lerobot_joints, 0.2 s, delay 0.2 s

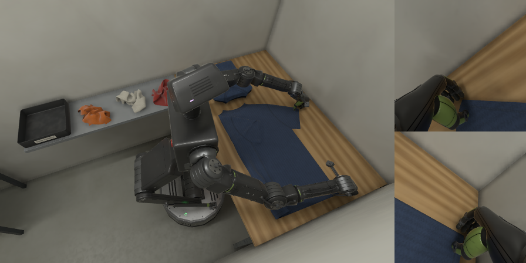R joints 57 18 -17 45 29 -63 -7, 701 -297 22, -1 0 -100, 100 9 -1, 28, tips 14 26 125, 21 68 125, 4 69 126, -12 69 122, -28 71 109. L joints 80 17 -95 36 65 -47 44, 730 220 25, 1 0 -100, -98 -20 -1, 28, tips 15 -25 124, 21 -68 125, 4 -68 125, -12 -69 122, -28 -71 110. Torso joints 362. Base. Camera -31 -481 1042, 8 53 -84, 99 -17 -1
{"right_j1.pos": 56.9, "right_j2.pos": 17.7, "right_j3.pos": -17.2, "right_j4.pos": 45.3, "right_j5.pos": 28.5, "right_j6.pos": -63.2, "right_j7.pos": -6.8, "right_grip.pos": 29, "right_thumb_x.pos": 14.4, "right_thumb_y.pos": 25.6, "right_thumb_z.pos": 124.6, "right_index_x.pos": 20.9, "right_index_y.pos": 68.1, "right_index_z.pos": 125.3, "right_middle_x.pos": 4.0, "right_middle_y.pos": 68.5, "right_middle_z.pos": 125.5, "right_ring_x.pos": -12.5, "right_ring_y.pos": 68.8, "right_ring_z.pos": 121.6, "right_little_x.pos": -27.9, "right_little_y.pos": 70.7, "right_little_z.pos": 109.1, "left_j1.pos": 79.9, "left_j2.pos": 16.8, "left_j3.pos": -94.7, "left_j4.pos": 36.3, "left_j5.pos": 64.7, "left_j6.pos": -47.5, "left_j7.pos": 43.9, "left_grip.pos": 29, "left_thumb_x.pos": 15.0, "left_thumb_y.pos": -25.3, "left_thumb_z.pos": 124.0, "left_index_x.pos": 21.1, "left_index_y.pos": -68.1, "left_index_z.pos": 124.9, "left_middle_x.pos": 4.4, "left_middle_y.pos": -68.4, "left_middle_z.pos": 125.2, "left_ring_x.pos": -12.3, "left_ring_y.pos": -68.9, "left_ring_z.pos": 122.0, "left_little_x.pos": -27.6, "left_little_y.pos": -71.0, "left_little_z.pos": 109.5, "t1.pos": 361.9, "forward.pos": 0.0, "left.pos": 0.0, "turn_left.pos": 0.0}

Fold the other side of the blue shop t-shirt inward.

{"right_j1.pos": 56.6, "right_j2.pos": 17.5, "right_j3.pos": -17.2, "right_j4.pos": 44.7, "right_j5.pos": 28.5, "right_j6.pos": -62.4, "right_j7.pos": -7.0, "right_grip.pos": 29, "right_thumb_x.pos": 14.5, "right_thumb_y.pos": 25.4, "right_thumb_z.pos": 124.7, "right_index_x.pos": 20.9, "right_index_y.pos": 68.0, "right_index_z.pos": 125.3, "right_middle_x.pos": 4.0, "right_middle_y.pos": 68.0, "right_middle_z.pos": 125.7, "right_ring_x.pos": -12.4, "right_ring_y.pos": 69.1, "right_ring_z.pos": 121.5, "right_little_x.pos": -27.9, "right_little_y.pos": 70.9, "right_little_z.pos": 109.1, "left_j1.pos": 79.3, "left_j2.pos": 16.4, "left_j3.pos": -94.6, "left_j4.pos": 35.5, "left_j5.pos": 64.5, "left_j6.pos": -46.9, "left_j7.pos": 43.7, "left_grip.pos": 29, "left_thumb_x.pos": 15.2, "left_thumb_y.pos": -26.0, "left_thumb_z.pos": 124.1, "left_index_x.pos": 21.2, "left_index_y.pos": -68.3, "left_index_z.pos": 124.9, "left_middle_x.pos": 4.4, "left_middle_y.pos": -67.8, "left_middle_z.pos": 125.2, "left_ring_x.pos": -12.4, "left_ring_y.pos": -68.9, "left_ring_z.pos": 122.0, "left_little_x.pos": -28.1, "left_little_y.pos": -71.5, "left_little_z.pos": 109.2, "t1.pos": 361.9, "forward.pos": 0.0, "left.pos": 0.0, "turn_left.pos": 0.0}
